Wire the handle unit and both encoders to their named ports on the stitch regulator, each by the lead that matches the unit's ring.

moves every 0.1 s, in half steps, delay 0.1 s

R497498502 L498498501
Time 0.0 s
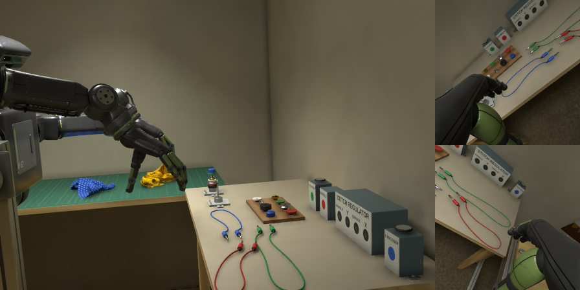C509 R465563506499600500600501506096t515488623i521606624m504606625r487607622l472604602e375499467 L448567623499600500400499494096t515512623i521394624m504394625r487393622l472396602e402541692

B502501501
B508504503
B516508506
B524512509
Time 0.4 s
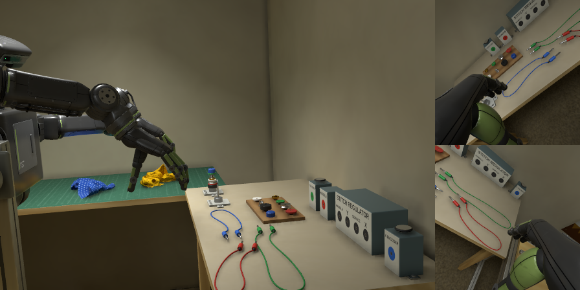C509 R468563509500600500600500507096t515488623i521606624m504606625r487607622l472604602e380499469 L450566625500600501400500493096t515512623i521394624m504394625r487393622l472396602e405541694

B531515512
B537518515
B543521517
R500498500 B548524519
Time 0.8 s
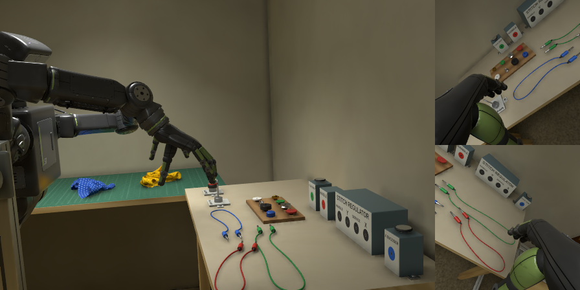C509 R487563524499600500599501512096t515488623i521606624m504606625r487607622l472604602e400499480 L464567640499600501401499489096t515512623i521394624m504394625r487393622l472396602e415541706

B551526520
B554528521
B556528522
B557528523
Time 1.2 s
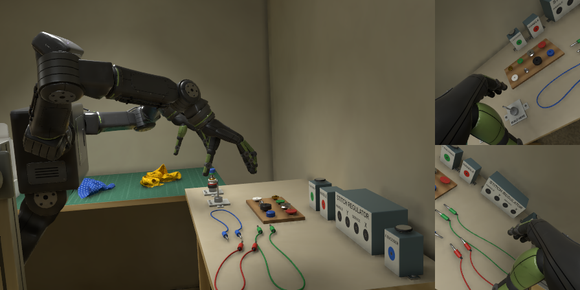C509 R514563548499600500598501518096t515488623i521606624m504606625r487607622l472604602e430499498 L483567662499600500402499482096t515512623i521394624m504394625r487393622l472396602e430541725

L496498501 B556528522
B554528521
B551526520
B548524519
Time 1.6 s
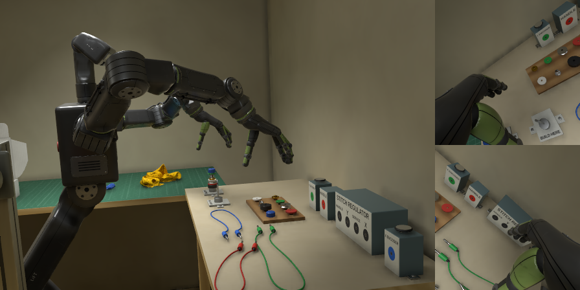C509 R539563574499600500597501525096t515488623i521606624m504606625r487607622l472604602e458499518 L501567685499600500403499476096t515512623i521394624m504394625r487393622l472396602e444541745

B543522518
B538519515
B531515512
B525512510
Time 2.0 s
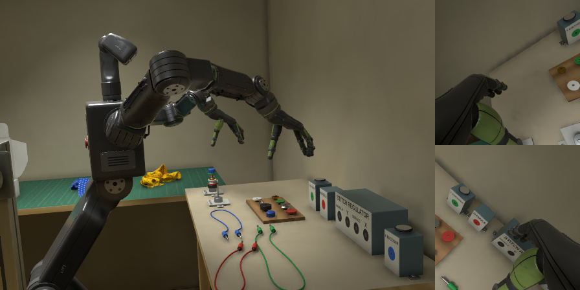C509 R556563594499600500596501529096t515488623i521606624m504606625r487607622l472604602e477499534 L513567703499600500404499471096t515512623i521394624m504394625r487393622l472396602e452541759

B517509507
B509505504
hold
hold
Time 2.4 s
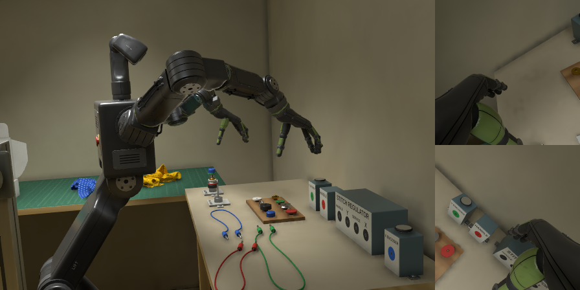C509 R560563600499600500595501531096t515488623i521606624m504606625r487607622l472604602e483499539 L515567708499600500405499470096t515512623i521394624m504394625r487393622l472396602e455541764

hold
hold
hold
hold
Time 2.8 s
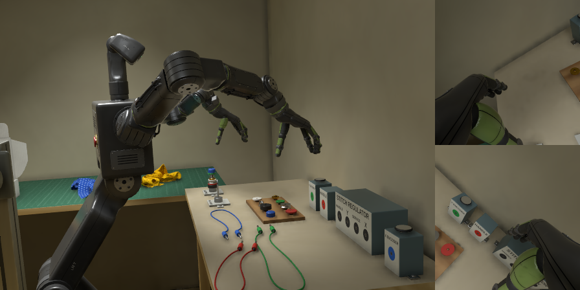C509 R560563599499600500595501531096t515488623i521606624m504606625r487607622l472604602e483499539 L515566707499600500405499470096t515512623i521394624m504394625r487393622l472396602e455541764

hold
hold
hold
hold
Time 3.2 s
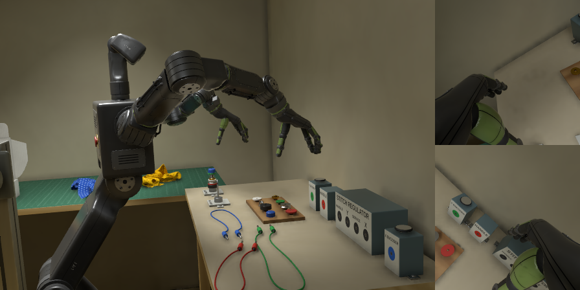C509 R560563599499600500595501531096t515488623i521606624m504606625r487607622l472604602e483499539 L515567708499600500405499470096t515512623i521394624m504394625r487393622l472396602e455541764

hold
R496500498
R493500493504502502500
R488502487508504504500e492526479
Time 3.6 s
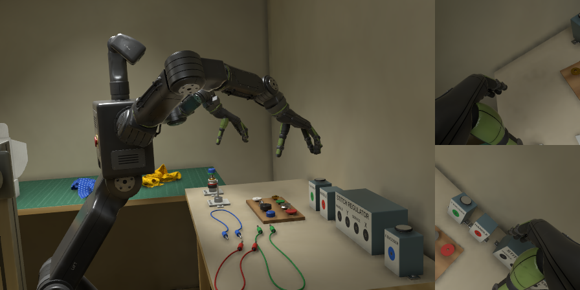C509 R560563598498600501595501530096t515488623i521606624m504606625r487607622l472604602e482500538 L515567708499600500405499470096t515512623i521394624m504394625r487393622l472396602e455541764

R483506480511506505500e491542470
R480510475512508506500e484548464 L497498500
R476514473515508507500e480558462
R472516475517510507500e476570460
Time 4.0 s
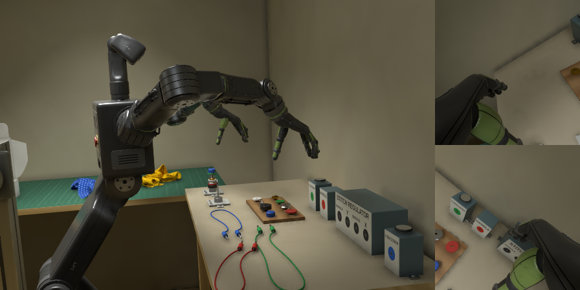C509 R556566593494599511597503525096t515488623i521606624m504606625r487607622l472604602e479511530 L515567708499600500405499470096t515512623i521394624m504394625r487393622l472396602e455541764

R470518475519510509500e472576461
R467522475520510510500e470586465
R465524478521508509500
R463528482521508509500
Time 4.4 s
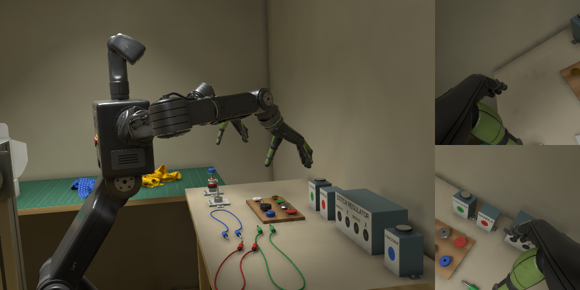C509 R549571588489596527598506518096t515488623i521606624m504606625r487607622l472604602e472531522 L515567708499600500405499470096t515512623i521394624m504394625r487393622l472396602e455541764

R463526487521508509500
R464524491521508509500
R465524496520506510500
R467524499519504509500e470580507
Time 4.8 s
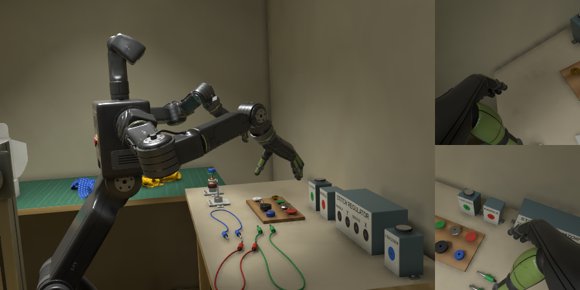C509 R542576586485589543599511513096t515488623i521606624m504606625r487607622l472604602e464552520 L515567708499600500405499470096t515512623i521394624m504394625r487393622l472396602e455541764

R470522502517504507500e475578513
R475516503515504507500e479566515
R478512504512504506500e483552514
R482510503510502503500e485542513
